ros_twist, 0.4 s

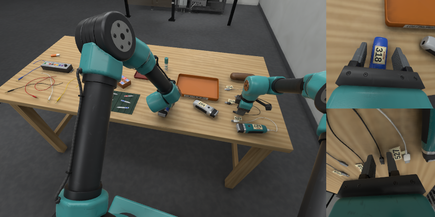R 724 -203 31, 9 0 -100, -99 8 -9, 30. L 666 188 51, 74 -5 -67, -6 -100 0, 64. Camera 44 23 718, 63 19 -76, 29 -96 0

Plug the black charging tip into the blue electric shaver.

right_twist: {linear: {x: 0.005, y: 0.000, z: -0.040}, angular: {x: 0.00, y: 0.00, z: 0.00}}
right_gripper: {position: 0.030}
left_twist: {linear: {x: 0.001, y: -0.002, z: -0.060}, angular: {x: 0.00, y: 0.00, z: 0.00}}
left_gripper: {position: 0.064}
